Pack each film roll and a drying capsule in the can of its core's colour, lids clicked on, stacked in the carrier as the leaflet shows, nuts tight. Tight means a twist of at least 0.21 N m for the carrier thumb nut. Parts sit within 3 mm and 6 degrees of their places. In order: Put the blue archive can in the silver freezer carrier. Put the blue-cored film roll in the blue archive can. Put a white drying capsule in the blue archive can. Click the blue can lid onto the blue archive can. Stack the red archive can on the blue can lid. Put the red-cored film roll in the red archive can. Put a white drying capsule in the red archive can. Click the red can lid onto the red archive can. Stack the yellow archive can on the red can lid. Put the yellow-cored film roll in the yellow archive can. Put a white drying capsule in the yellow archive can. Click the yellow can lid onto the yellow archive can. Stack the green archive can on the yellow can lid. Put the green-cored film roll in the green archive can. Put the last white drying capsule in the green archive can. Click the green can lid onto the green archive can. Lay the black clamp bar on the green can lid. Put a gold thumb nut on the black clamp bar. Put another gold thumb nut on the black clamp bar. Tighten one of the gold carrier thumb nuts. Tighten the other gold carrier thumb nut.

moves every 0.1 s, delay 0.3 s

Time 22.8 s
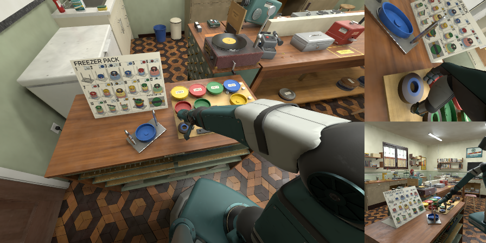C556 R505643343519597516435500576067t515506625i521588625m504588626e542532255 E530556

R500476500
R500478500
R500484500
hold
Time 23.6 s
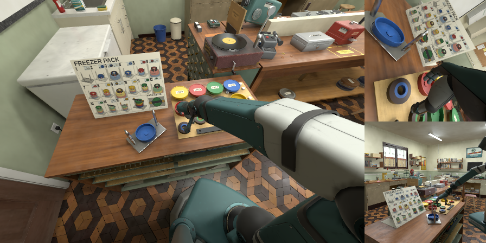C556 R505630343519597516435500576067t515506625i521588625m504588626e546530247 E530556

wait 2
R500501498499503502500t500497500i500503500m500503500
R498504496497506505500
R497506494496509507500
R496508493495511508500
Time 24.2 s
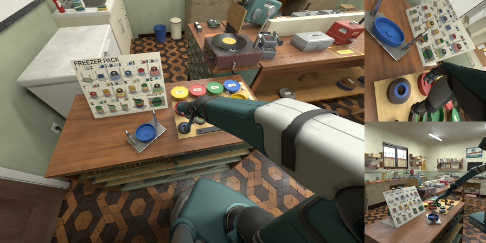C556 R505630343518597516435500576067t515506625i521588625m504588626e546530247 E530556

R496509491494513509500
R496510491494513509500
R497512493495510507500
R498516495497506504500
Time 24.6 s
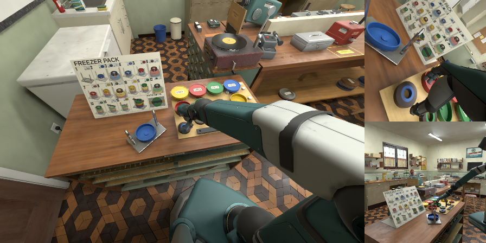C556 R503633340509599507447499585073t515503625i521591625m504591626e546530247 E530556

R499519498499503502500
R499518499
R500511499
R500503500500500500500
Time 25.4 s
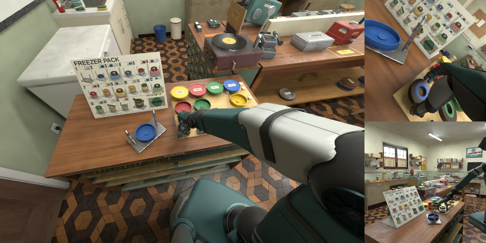C556 R502643337500600500459500591073t515503625i521591625m504591626e543532252 E530556

Ri500495500m500495500
Rt500503500i500495500m500495500
Ri500495500m500495500
Rt500499500i500495500m500495500
Rt500502500i500499500m500500499
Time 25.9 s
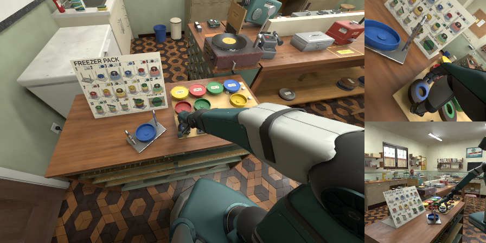C556 R502643337500600500459500591066t515505625i521586625m504586626e543532252 E530556

Rt500508500i500498500m500500499
R500498500t500513500i500496500m500499499
R500489500t500511500
R500479500t501510500i500493500m500495500
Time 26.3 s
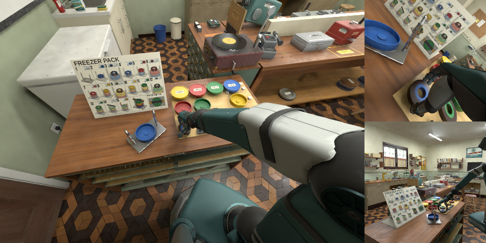C556 R502643337500600500459500591064t515504625i521583625m504583626e543532252 E530556

R498468499
R493461500500499500500
R484460500500496500500
R474462500500494500500
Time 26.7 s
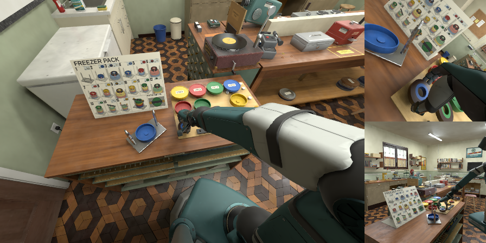C556 R502639337500600500459500591062t515507625i521584626m504584625e545531249 E530556

R468463499500493500500
R465464498500493500500
R462468496500492500500
R458473494499491500500
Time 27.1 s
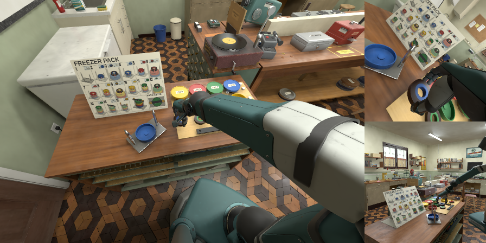C556 R495622337500600500455500589061t516507625i521583626m504583625e547530242 E530556

R455479491500491500500
R453486489500491501500
R453493486500491501500
R456498485500491501500
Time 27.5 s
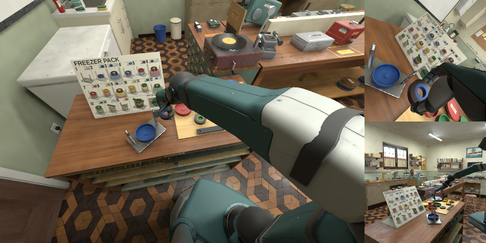C556 R479607336501600500444500583061t516507625i521583626m504583625e545530243 E530556

R464500487500493501500
R474500489500495501500
R486500493
R495500497500499500500
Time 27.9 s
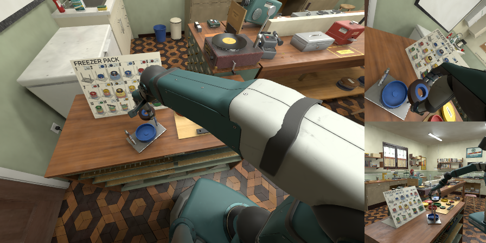C556 R460603331500600500433500574061t516507625i521583626m504583625e539531248 E530556

hold
hold
hold
Rt499510499
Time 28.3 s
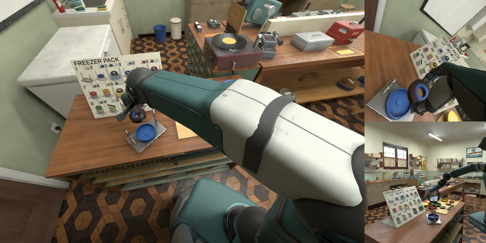C556 R453604328500600500429500571061t516507625i521583626m504583625e537532250 E530556

hold
hold
hold
R500510501
R499522503
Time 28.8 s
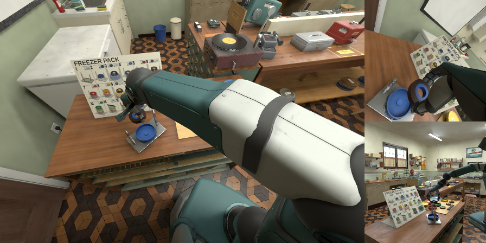C556 R452604328500600500429500571061t515507624i521583626m504583625e537532249 E530556

R498534503
R500543501
R500546500
R500545500t501511500
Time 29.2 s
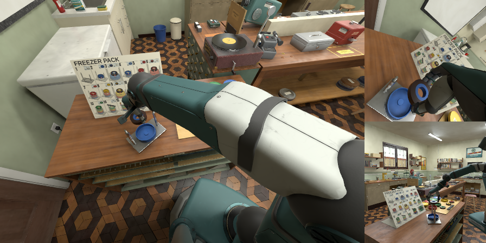C556 R452608329500600500429500571061t515507624i521583626m504583625e535532251 E530556

R501538499
R501528499
R500520500
R500515500
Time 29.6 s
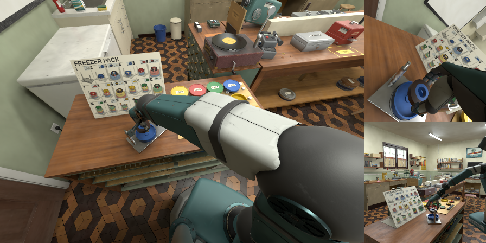C556 R452628329500600500429500571061t515507624i521583626m504583625e530535256 E530556

hold
R501501500
hold
R500500500
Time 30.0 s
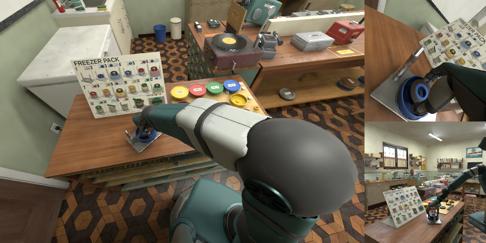C556 R452638329500600500429500571061t515507624i521583626m504583625e527537259 E530556

Rt501508500i499495499m500497499
Rt500503500i500498500m500499500
Rt500499500i500501500m500501500
Rt500497500i500503500m500503500
Rt500497500i500503500m500504500
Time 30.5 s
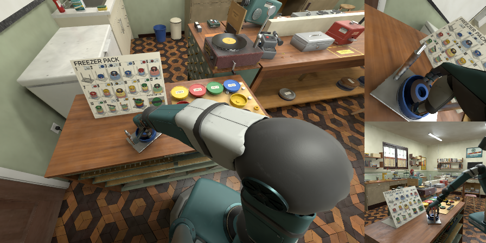C556 R452639329500600500429500571061t515507624i521583626m504583625e527537259 E530556

Ri500503500
Ri500503500m500503500
Rm500503500
Rm500503500
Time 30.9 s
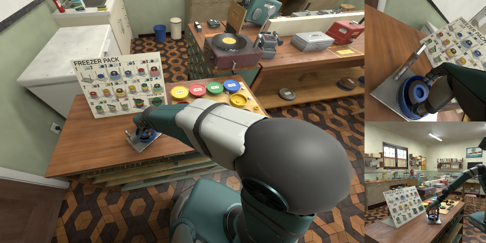C556 R452639329500600500429500571066t515505624i521586625m504586625e527537259 E530556

Rm500503500
Rt500498500m500504500
Ri500502500
Rt499497500
R500499500t500505500i500495500m500495500
R500489500t500511500i500489500m500488500
R500476500
R500461500t500511500i500489500m500488500
R500452500t500510500i500493500m500490500
R500448500t500510500i500494500m500495500
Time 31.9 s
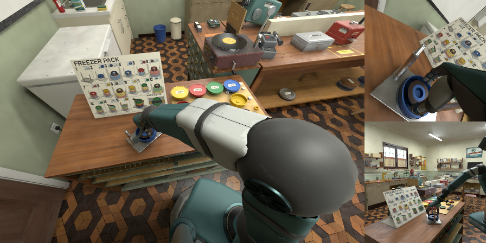C556 R452637329500600500429500571060t515509625i521583626m504584625e528536259 E530556

R501449502500501500500t500503500i500495500m500496500
R509461513500504500500t500504500
R519476526500507500500t500502499i500497499
R527491536500509500500t500507499i500495499m500497500
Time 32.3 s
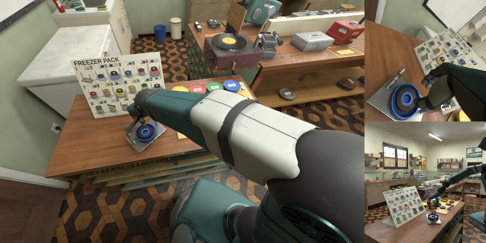C556 R452617329500600500429500571035t515521625i521572626m504570625e533533253 E530556

R532502541500510500500t500501500i501500500m500499500
R535506542500510500500i500501500
R538507540500510500500m500501500
R541507538500510500500i500501500
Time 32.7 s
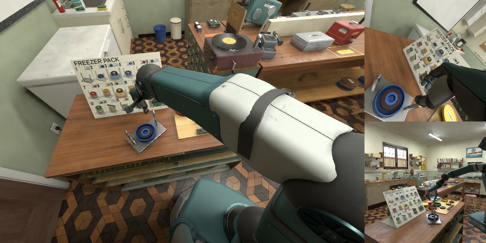C556 R459605339500600500436500577027t516526624i521567625m504568625e536533253 E530556

R542507537501510500500
R543507535501510500500
R545508533500510500500
R547507532500511500500
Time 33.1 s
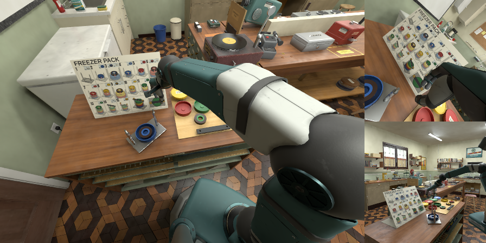C556 R475608356500600499450500586027t515526624i521568625m504568625e537534259 E530556

R548507530500510500500
R549507528501510500500
R550506526501510500500
R551506524500510499500
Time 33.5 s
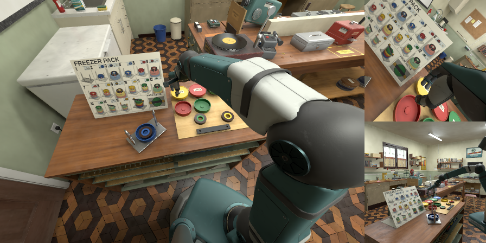C556 R493611370500600500464500593028t515526624i521568625m504568625e539536265 E530556

R552506522500510499500
R552507520501510500500
R553506517501510500500
R554506515500509499500
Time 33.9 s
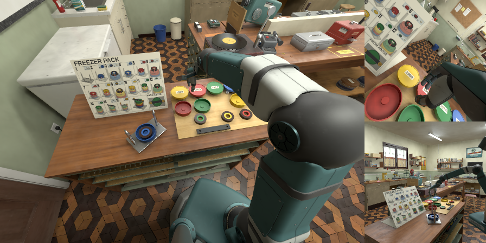C556 R514614381500600500479500598028t515526624i521568625m504568625e543538271 E530556

R555506514500509499500
R554507511500510500500
R554506509500510500500
R555506507501509499500
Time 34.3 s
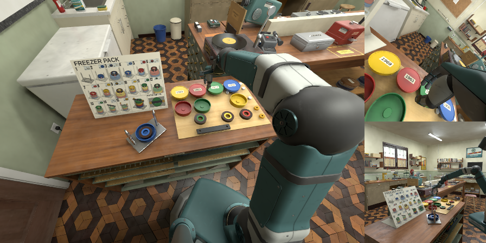C556 R537617389500600500494500600028t515526624i521568625m504568625e548540276 E530556

R556507505501509499500
R556505503500509500500
R556505501500510500500
R555506499500509500500
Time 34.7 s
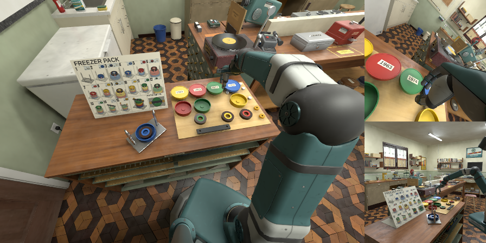C556 R560620393500600500508500600028t515526624i521568625m504568625e554542280 E530556

R555507497500509499500
R553509495500509500500
R549511494501508500500
R535515494500505499500
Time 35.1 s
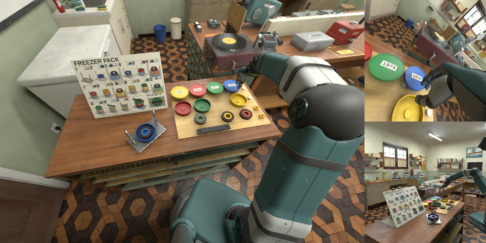C556 R583622394500600500523500597028t515526624i521568625m504568625e562545282 E530556

R520517496500503499500
R509511498
R504503499
hold
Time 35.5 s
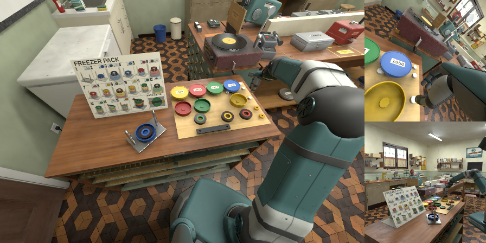C556 R603628392500600500534500594028t515526624i521568625m504568625e568547284 E530556

hold
hold
hold
R500500500
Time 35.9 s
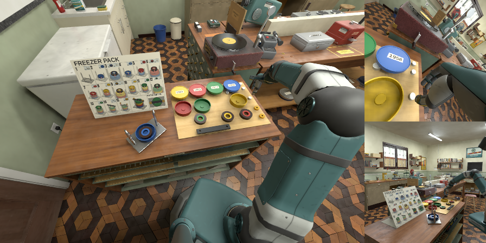C556 R605630391500600500535500594028t515526624i521568625m504568625e569548285 E530556

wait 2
R500508500
R500517500
R500523501
R500525500
R500522500
R500517500
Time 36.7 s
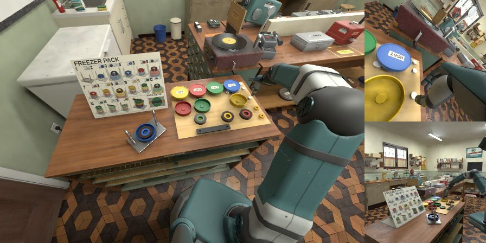C556 R605634391500600500535500594028t515526624i521568625m504568625e570549286 E530556

R500510500
R500503500
hold
hold
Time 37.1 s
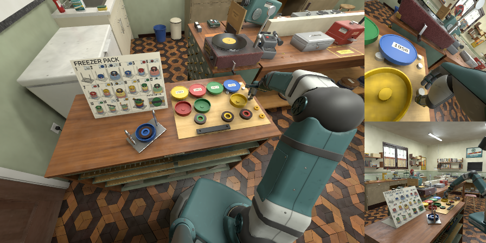C556 R605644391500600500535500594028t515526624i521568625m504568625e571552289 E530556

Rt500505500i500496500m500495500
hold
Rt500505500i500496500m500495500
Rt500504500i500496500m500495500
Rt500504500i500496500m500495500
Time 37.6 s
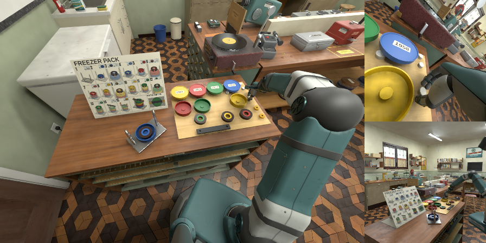C556 R605644391500600500535500594026t515526624i521568625m504567625e571552289 E530556

Rt499500500i500496500m500499500
Ri500495500
Rt500505499i500499500m500498499
Rt501510498i500498499m500496499
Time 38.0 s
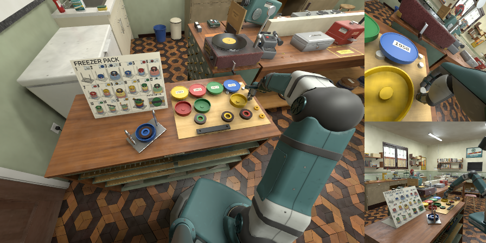C556 R605644391500600500535500594016t516531625i521562625m504562626e571552289 E530556

Rt501508498m500497499
R500498500t501507498i499497499m500496499
R500488500
R499477500500500500500
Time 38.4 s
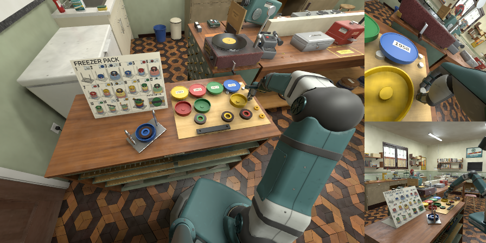C556 R605644391500600500535500594015t515531625i521561626m504561626e571552289 E530556

R492468500500499500500
R483465501500497500500
R468472501500495500500
R455483500500493500500
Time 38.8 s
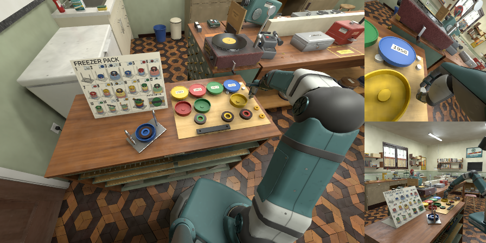C556 R605639391500600500535500594014t516532624i521561625m504561626e570550287 E530556

R449489499500491500500
R447490498499491500500
R447490496499491500500t499507498i500496498
R447491494500491500500t499508498i500495498m500496498
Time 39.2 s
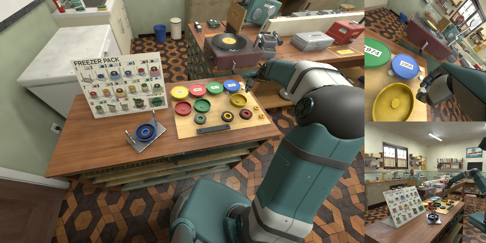C556 R592627392500600501528499596014t516532624i521561625m504561626e565545283 E530556

R446490491500491501500
R447490490500491501500i500496499
R447490488500491500500t500509498
R448490486500491500500
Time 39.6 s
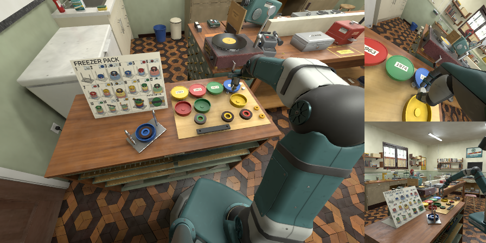C556 R569623390501600500514500599014t515532624i521561625m504561626e557541278 E530556

R449489483499491500500
R449489481499491500500
R450489480500490500500
R451490478500490500500
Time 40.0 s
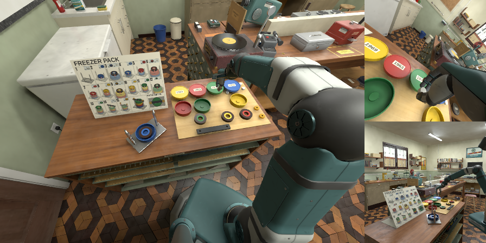C556 R547619385500600501500499600014t515532625i521561625m503561626e551538272 E530556

R452489475500491501500
R452489473499491501500
R454489472499490500500
R455489471500490500500
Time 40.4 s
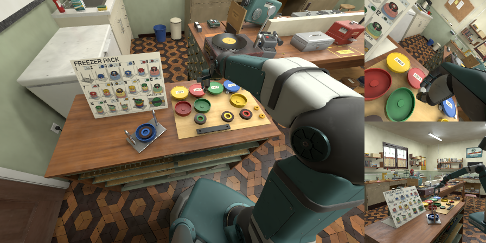C556 R526614376501600501485500599014t515532625i521561625m503561626e547535265 E530556

R456489468500490500500
R457489466500489500500
R457490466499489500500
R456491467499489501500
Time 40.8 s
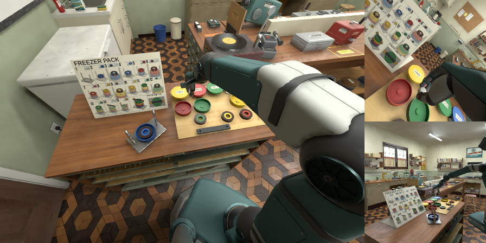C556 R507609364500600500470500595014t515532625i521561625m503561626e544532256 E530556

R454493469500489501500
R452496471500489501500
R451498473499489500500
R450500474499489500500
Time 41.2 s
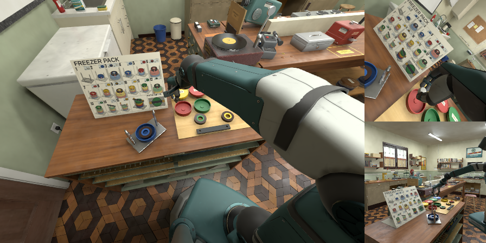C556 R489605350500600500454500589014t515532625i521561625m503561626e544531249 E530556

R452500474500489500500
R455500473500489501500
R464500476500492501500
R474500482500494501500
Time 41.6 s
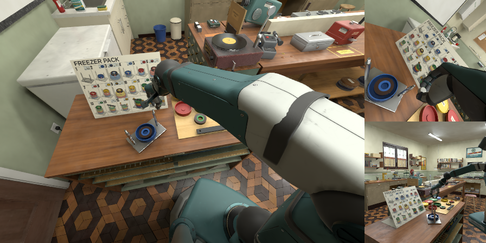C556 R469604339500600500440500580014t515532625i521561625m503561626e541531249 E530556

R486500490
R494500496t500506498i500497499
R498500498499500500500
hold
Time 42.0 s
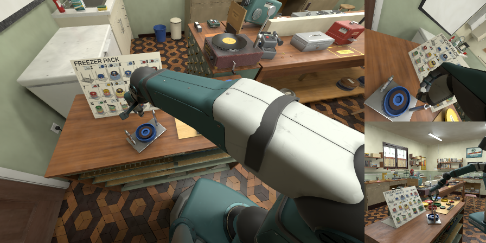C556 R454604330500600500430500571014t515532625i521561625m503561626e537532249 E530556

hold
hold
hold
R500510500
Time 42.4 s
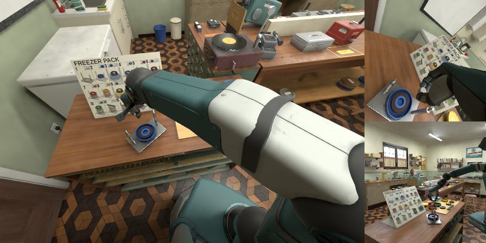C556 R452604328500600500429500571014t515532624i521561625m503561626e536532250 E530556

R500523500
R500535500
R500543499
R500545499
R500545499
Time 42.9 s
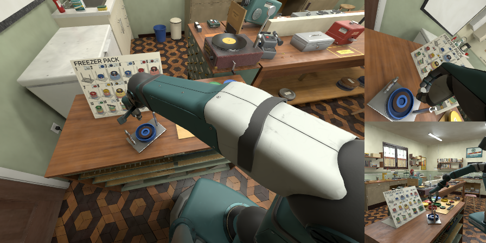C556 R452609328500600500429500571014t515532624i521561625m503561626e535532251 E530556

R500538499
R500529499
R500520500
R500515500
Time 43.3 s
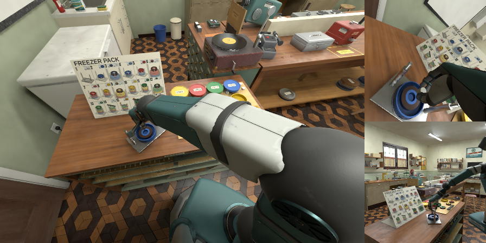C556 R452628328500600500429500571014t515532624i521561625m503561625e531534255 E530556

hold
R501502500
hold
R500500500
